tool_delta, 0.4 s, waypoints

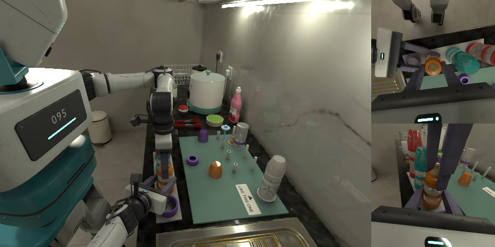R -60 531 491, 32 37 87, 94 1 -35, 54. L -61 481 490, 0 100 0, -12 0 99, 55. Base. Camera 589, 1 51 86, 100 -3 0

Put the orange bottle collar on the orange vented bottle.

R499500501500500500490 L499500501500500589492 B500500500
